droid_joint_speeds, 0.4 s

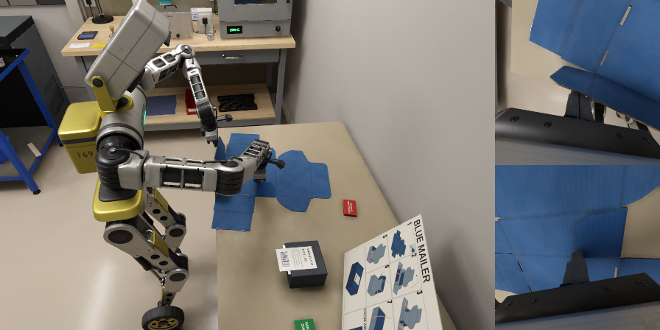R joints 82 14 -108 74 93 -57 67, 489 -2 24, 4 21 -98, -13 -97 -22, 0. L joints 93 50 -121 128 61 -77 79, 345 224 56, 17 20 -97, -9 -97 -22, 0. Torso joints 444. Base. Camera 276 -885 945, 14 72 -68, 98 -19 0

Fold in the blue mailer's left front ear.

[0.03, 0.01, 0.01, 0.03, 0.01, -0.02, 0.01, 1.00, -0.02, 0.09, -0.07, 0.05, -0.15, 0.07, -0.15, 0.95, 0.000, 0.000, 0.000, 0.000]
